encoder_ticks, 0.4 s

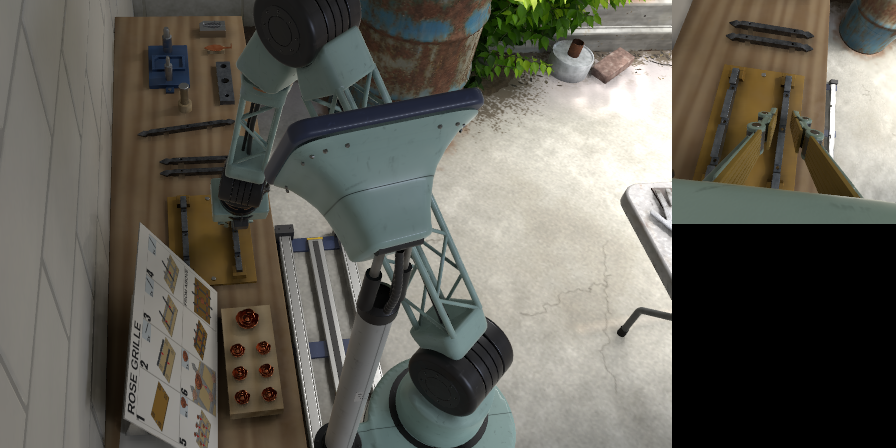R joints -40 36 134 55 -21 164, 602 346 800, 46 0 -89, 0 -100 0, 28. Torso joints 31. Base. Camera -533 453 2185, 61 -19 -77, -17 -98 11
1596,2459,3578,2669,1807,3911,28,31,0,0,2048

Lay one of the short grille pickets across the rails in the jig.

1646,2441,3521,2754,1910,3680,28,31,0,0,2048
